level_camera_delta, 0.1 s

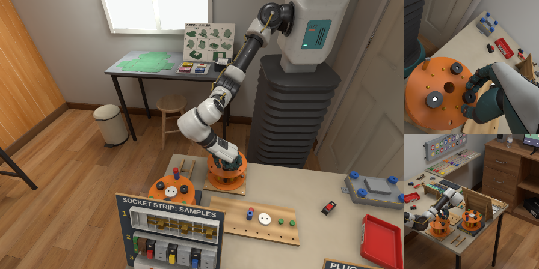R 63 569 489, 0 100 0, 99 0 -11, 31, tips 14 24 125, 24 70 126, 6 70 126, -10 40 66, -22 39 60. Base. Camera 685, -2 65 76, 100 4 0

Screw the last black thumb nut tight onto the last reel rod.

R500500500500500500492t501506500i500494500m500495500r500500500l500500500 B500500500
